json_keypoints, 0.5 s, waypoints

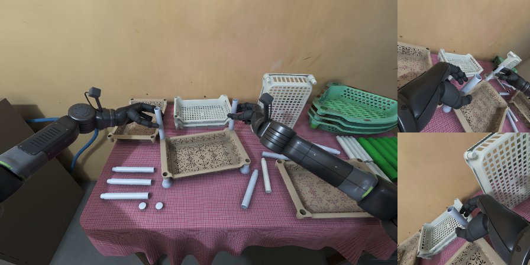R 708 -132 138, 60 71 -38, 76 -65 0, 34, tips 15 22 124, 24 71 125, 7 72 126, -10 40 66, -21 39 60. L 659 145 137, -17 -91 -37, -98 18 0, 34, tips 15 -22 125, 24 -72 125, 6 -71 125, -10 -40 66, -22 -39 60. Base. Head 0 31. Camera 173 0 513, 75 0 -66, 0 -100 0
{"right": {"points": [636.7, -217.3, 183.2, 687.5, -114.7, 138.1, 729.1, -149.8, 137.9], "thumb": [14.7, 22.0, 124.5], "index": [23.9, 71.3, 125.1], "middle": [6.6, 71.6, 125.5], "ring": [-9.8, 40.1, 65.9], "little": [-21.4, 39.2, 59.7]}, "left": {"points": [679.1, 254.7, 182.3, 631.9, 150.3, 137.4, 685.1, 140.3, 137.4], "thumb": [14.7, -22.3, 124.7], "index": [23.5, -71.6, 125.4], "middle": [6.3, -71.3, 125.5], "ring": [-9.8, -40.3, 66.1], "little": [-21.6, -38.9, 59.5]}, "base": [0.0, 0.0, 0.000], "head": [0.001, 0.549]}

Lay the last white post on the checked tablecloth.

{"right": {"points": [636.7, -217.4, 183.0, 694.1, -120.4, 137.9, 722.5, -144.4, 137.8], "thumb": [14.8, 31.2, 124.5], "index": [23.9, 63.8, 125.1], "middle": [6.6, 60.5, 125.6], "ring": [-9.8, 40.2, 66.0], "little": [-20.8, 38.9, 59.2]}, "left": {"points": [679.2, 255.0, 182.4, 641.4, 148.8, 137.6, 675.9, 142.3, 137.6], "thumb": [14.8, -32.5, 124.7], "index": [23.5, -62.2, 125.5], "middle": [6.3, -60.9, 125.5], "ring": [-9.8, -40.4, 65.6], "little": [-21.4, -38.9, 59.7]}, "base": [0.0, 0.1, 0.000]}
